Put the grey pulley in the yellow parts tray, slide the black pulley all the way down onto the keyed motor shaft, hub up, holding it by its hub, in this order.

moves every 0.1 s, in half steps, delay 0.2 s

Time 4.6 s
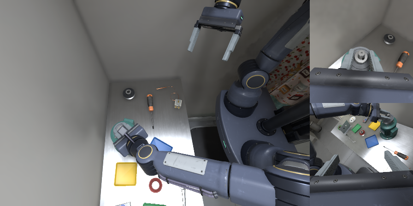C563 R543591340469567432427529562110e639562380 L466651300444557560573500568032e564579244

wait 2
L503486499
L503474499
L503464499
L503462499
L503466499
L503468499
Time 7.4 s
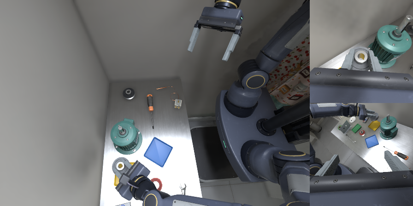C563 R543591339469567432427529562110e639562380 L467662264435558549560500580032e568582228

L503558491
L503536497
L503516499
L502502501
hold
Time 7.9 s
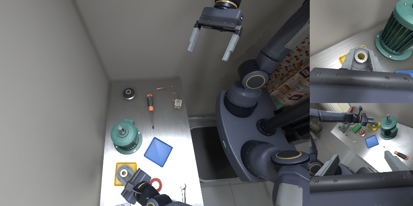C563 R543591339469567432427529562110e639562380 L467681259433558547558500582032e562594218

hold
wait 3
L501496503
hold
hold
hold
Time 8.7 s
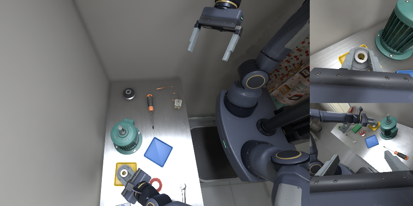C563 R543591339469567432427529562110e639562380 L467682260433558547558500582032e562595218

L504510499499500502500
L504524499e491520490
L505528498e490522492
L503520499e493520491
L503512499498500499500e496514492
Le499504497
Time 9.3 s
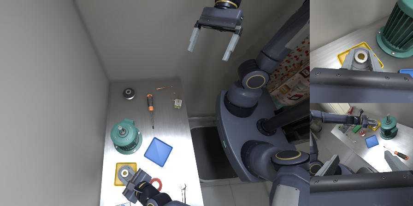C563 R543591339469567432427529562110e639562380 L467686259433558547558500582032e561598216

hold
hold
hold
L502500501498500499512
L502498501
hold
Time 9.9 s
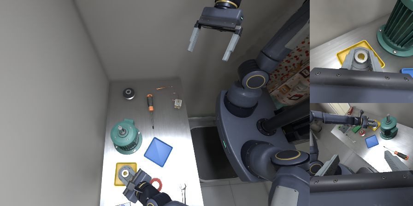C563 R543591340469567432427529562110e639562380 L467688259433558547558500582032e560600215

hold
hold
hold
hold
hold
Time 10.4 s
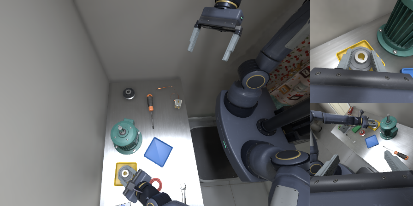C563 R543591339469567432427529562110e639562380 L467688259433558547558501582044e560599215

L507478498
L512456496
L519434500500498500500
L526418509500498500505
L537416528500496500500
L545420548500492500509
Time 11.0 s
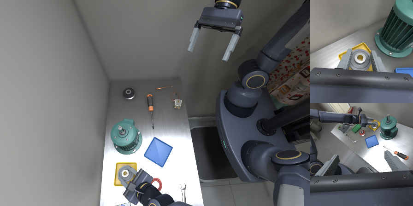C563 R543591339469567432427529562110e639562380 L469679259433558546557501582044e564592218

L550426558500492500500
L550428558500492500506
L548430562500492500500
L546436567500492500503
L538446577500490500500e526484505
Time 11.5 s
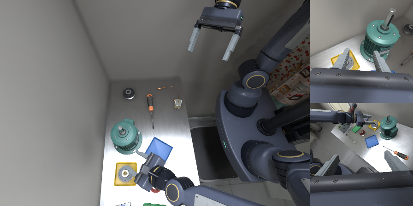C563 R543591339469567432427529562110e639562380 L482656273430558541551501586057e582572226

L531458587500490500500
L521476592500490500500
L508490603501490503500
L496508602501490503500
L487522597501490503503
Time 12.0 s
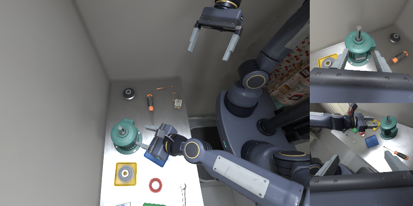C563 R543591339469567432427529562110e639562380 L490645293427558535544501590060e584570228

L480532593501492503500
L476538591501492503500
L474542591501492503500
L474542591501492503500
L473542588501492503500
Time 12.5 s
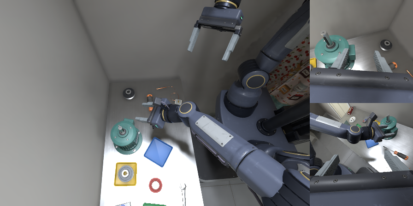C563 R543591340469567432427529562110e639562380 L486652320423557529535501594063e564579243

L473542588501492503500
L473542588501492503500
L473542588501492503500
L471544581501494503500
L471548577501494503500
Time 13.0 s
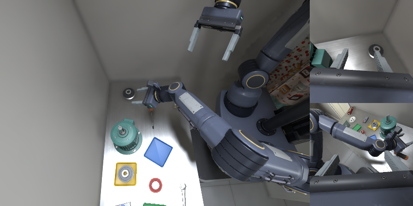C563 R543591340469567432427529562110e639562380 L478664345420555523528500596063e550594268

L467554563501494503500
L464558547
L469548523
L478534507
L488516498
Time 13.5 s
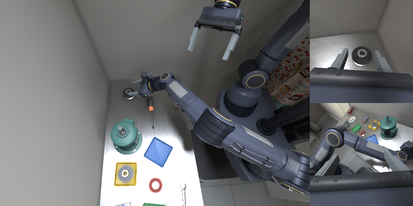C563 R543591340469567432427529562110e639562380 L469679364418554518522500598063e547613289

hold
L501496498
hold
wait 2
L501498496
hold
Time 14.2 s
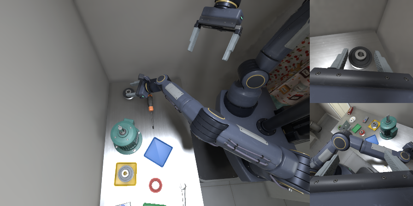C563 R543591340469567432427529562110e639562380 L466683365418554519522500597063e546618291

L501496496
hold
hold
hold
L494512500500500500491
L487524502500500500481
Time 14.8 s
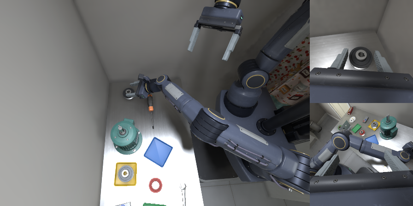C563 R543591340469567432427529562110e639562380 L466683365418554519522500597063e546618291

L484526503
L486520504
L493510502
hold
hold
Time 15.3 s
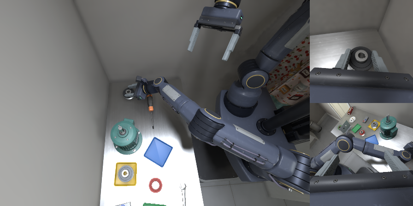C563 R543591340469567432427529562110e639562380 L462689366418554519522500597044e545624293

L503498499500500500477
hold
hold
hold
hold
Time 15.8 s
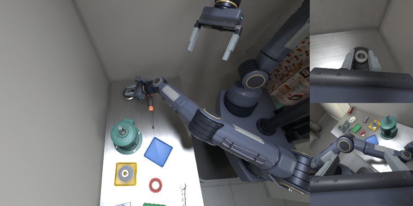C563 R543591340469567432427529562110e639562380 L462689366418554519522500597032e546624293

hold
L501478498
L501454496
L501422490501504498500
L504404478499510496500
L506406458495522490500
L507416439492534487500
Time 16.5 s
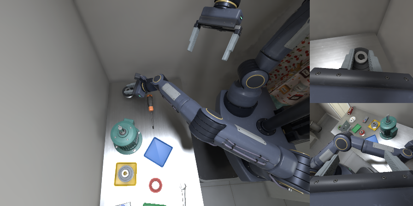C563 R543591340469567432427530562110e639562380 L462680366418554520524500597033e546619291

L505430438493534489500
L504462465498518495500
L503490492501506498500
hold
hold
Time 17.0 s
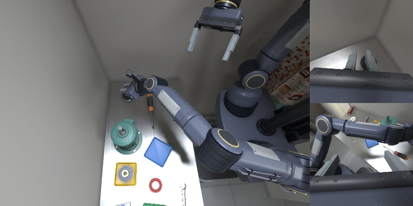C563 R543591339469567432427529562110e639562380 L463661353429562534545502590021e545605269

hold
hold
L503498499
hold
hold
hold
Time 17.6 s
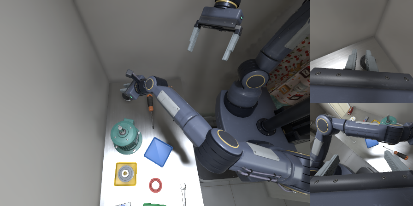C563 R543591340469567432427529562110e639562380 L462661354430562535545501589021e544605269

L511510506499490502510
L520524516501476503532
L530540530504464508500
L534552535504456512540
L520568533504460512535
L498572523505470510500
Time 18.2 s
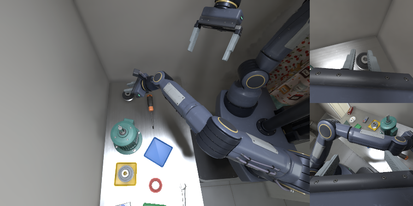C563 R543591340469567432427529562110e639562380 L468669360420558517522501597042e547607284

L484558509
L484540503501496503500
L490518499
L500506500500500500500
hold
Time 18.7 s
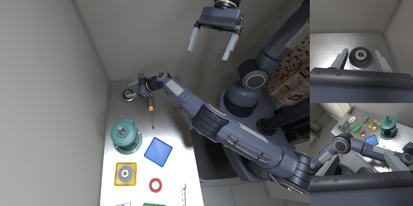C563 R543591340469567432427529562110e639562380 L465683363416554507508500600063e548619295

hold
L494510498500500500491
L487520500500500500482
L484524498
L485518499
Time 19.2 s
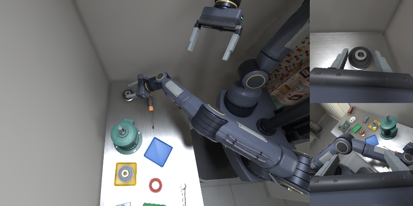C563 R543591340469567432427529562110e639562380 L464685363416554507508500600063e548621296

L492512499
hold
hold
L503496499500500500477
hold
hold
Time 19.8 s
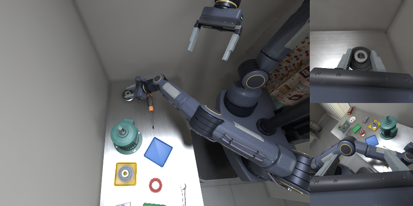C563 R543591340469567432427529562110e639562380 L461689363416554507508500600045e547626297

hold
hold
hold
hold
hold
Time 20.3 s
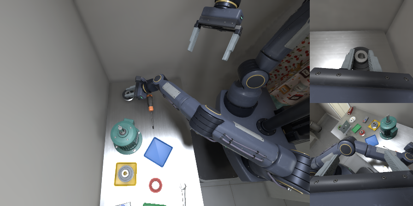C563 R543591340469567432427529562110e639562380 L461689363416554507508500600032e547626297

L501478496
L501454496500502500500
L501422490499506497500
L505406480498510495500
L504404459495522490500
L507412443495534485500
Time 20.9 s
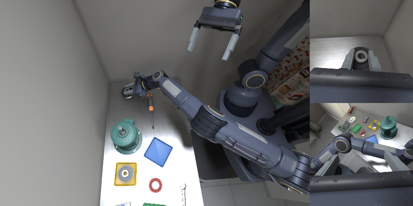C563 R543591340469567432427530562110e639562380 L461675361418556510513501599032e547616291

L506416434495540485500
L507414432494544487500
L509414433497546490500
L509414433501546492500
L508418431502546494500
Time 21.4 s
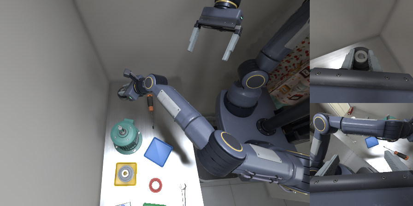C563 R543591340469567432427530562110e639562380 L463655347432567532544502590032e545603267

L507422426505548498500
L508438416508548501500
L510456406509546503500
L511468398513546507500
L511476398514546509500
